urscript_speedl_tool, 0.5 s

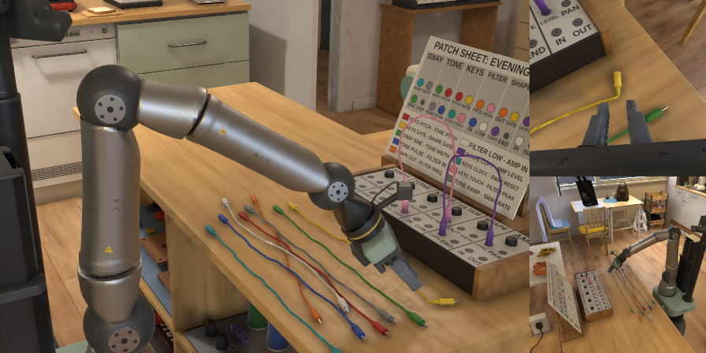R 247 622 1040, 64 77 3, 4 0 -100, 21. Base. Camera 677, 0 39 92, 100 0 0

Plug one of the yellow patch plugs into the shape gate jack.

speedl(in_tool([0.033, 0.000, 0.086, 0.00, 0.00, 0.00]), a=5)
rq_move(207)
set_base([0.000, 0.000, 0.000])
